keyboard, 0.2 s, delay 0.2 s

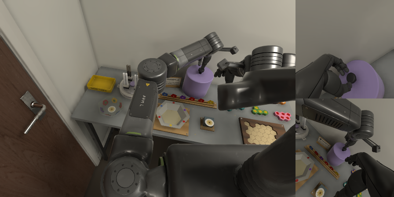R 308 463 454, 0 100 0, 0 0 100, 96, tips 15 -12 123, 21 106 124, 4 106 125, -13 107 122, -28 104 102. L 303 557 681, 0 100 0, -20 0 -98, 26, tips 15 -25 124, 24 -67 126, 5 -65 125, -10 -43 56, -22 -42 51. Base. Camera 741, 2 78 63, 100 -3 0

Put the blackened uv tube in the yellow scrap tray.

R> a1 L> a45 r1 w4 z18 middle 1 -1 0 ring 0 1 3 little 1 3 4
